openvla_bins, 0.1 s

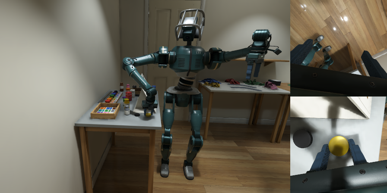R 25 133 1246, -9 78 62, 98 -5 20, 43. L 591 -114 883, -1 96 29, -76 18 -62, 110. Base. Camera 1299, 2 -96 -29

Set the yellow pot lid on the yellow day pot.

118 118 121 128 128 128 87 128 128 128 128 128 128 255 128 128 128
